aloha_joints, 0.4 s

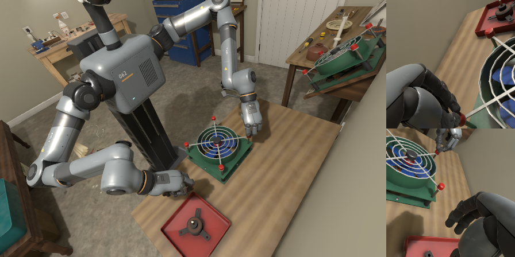R joints 4 64 -2 126 80 -71 -18, 489 -268 176, 1 0 -100, 61 79 0, 50, tips 17 14 123, 27 80 124, 6 80 125, -13 40 66. L joints 97 64 -118 113 64 -17 39, 578 98 132, 1 0 -100, -67 74 -1, 0, tips 17 -39 123, 24 -53 124, 6 -49 122, -13 -40 64. Torso joints 658. Base. Camera 773 -376 731, -51 47 -72, 80 57 -20
[1.687, 1.121, -2.062, 1.967, 1.119, -0.294, 0.685, 0.00, 0.017, -0.039, 0.123, 0.024, -0.053, 0.124, 0.006, -0.049, 0.122, -0.013, -0.040, 0.064, 0.073, 1.109, -0.042, 2.191, 1.389, -1.237, -0.307, 0.52, 0.017, 0.014, 0.123, 0.027, 0.080, 0.124, 0.006, 0.080, 0.125, -0.013, 0.040, 0.066, 0.658, 0.000, 0.000, 0.000]

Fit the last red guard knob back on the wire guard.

[1.720, 1.128, -2.070, 1.979, 1.175, -0.298, 0.654, 0.12, 0.017, -0.033, 0.124, 0.025, -0.061, 0.125, 0.006, -0.061, 0.124, -0.013, -0.040, 0.066, 0.076, 1.109, -0.044, 2.190, 1.389, -1.238, -0.306, 0.52, 0.017, 0.014, 0.123, 0.026, 0.080, 0.124, 0.006, 0.081, 0.125, -0.013, 0.040, 0.067, 0.658, 0.000, 0.000, 0.000]
